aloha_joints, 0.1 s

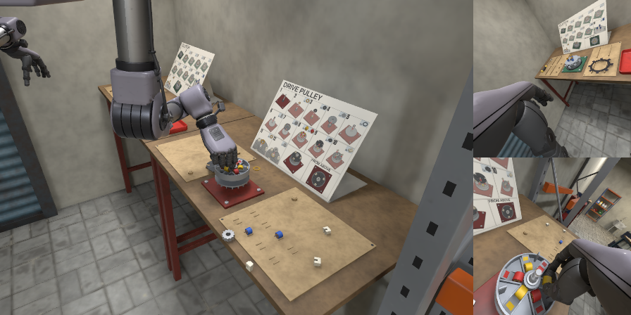R joints -11 -4 87 -31 -101 139, 256 -345 98, 7 -4 -100, -73 -69 -2, 2, tips 15 34 124, 21 57 125, 5 44 63, -12 43 55, -28 40 50. L joints 21 21 80 23 -65 -4, 592 425 260, 0 0 -100, -100 0 0, 96, tips 15 12 123, 26 -105 124, 5 -106 125, -16 -106 122, -40 -102 103. Torso joints 742. Base. Camera -541 -424 594, 86 5 -50, 6 -100 0
[0.372, 0.370, 1.399, 0.394, -1.137, -0.068, 1.00, 0.015, 0.012, 0.123, 0.026, -0.105, 0.124, 0.005, -0.106, 0.125, -0.016, -0.106, 0.122, -0.040, -0.102, 0.103, -0.184, -0.063, 1.524, -0.536, -1.757, 2.426, 0.02, 0.015, 0.034, 0.124, 0.021, 0.057, 0.125, 0.005, 0.044, 0.063, -0.012, 0.043, 0.055, -0.028, 0.040, 0.050, 0.742, 0.000, 0.000, 0.000]

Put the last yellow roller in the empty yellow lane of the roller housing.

[0.372, 0.370, 1.399, 0.394, -1.137, -0.068, 1.00, 0.015, 0.012, 0.123, 0.026, -0.105, 0.124, 0.005, -0.106, 0.125, -0.016, -0.106, 0.122, -0.040, -0.102, 0.103, -0.189, -0.065, 1.514, -0.543, -1.736, 2.418, 0.00, 0.018, 0.044, 0.121, 0.020, 0.047, 0.121, 0.005, 0.044, 0.063, -0.012, 0.043, 0.055, -0.028, 0.040, 0.050, 0.742, 0.000, 0.000, 0.000]
